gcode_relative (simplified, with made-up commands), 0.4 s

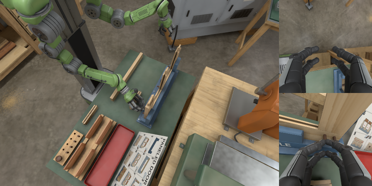R 589 -209 67, 87 -20 -46, -3 -94 34, 0, tips 18 -6 146, 18 6 146, -18 5 146, -18 -6 146. L 494 391 170, 26 24 -94, 97 -7 25, 34, tips 19 25 146, 18 -25 146, -18 -26 147, -18 25 147. Base. Camera 713 -497 972, -19 38 -91, 88 47 1

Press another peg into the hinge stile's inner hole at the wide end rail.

T1 G91 G1 X-3.6 Y0.2 Z-0.5
T1 M100 (thumb) -0.1 0.9 -1.0
T1 M100 (index) 0.0 -2.1 -1.0
T1 M100 (middle) 0.0 -1.7 -1.0
T1 M100 (ring) 0.0 1.7 -1.1
T2 G91 G1 X-0.9 Y0.0 Z0.5 A0.0 B0.0 C0.0 S34.3
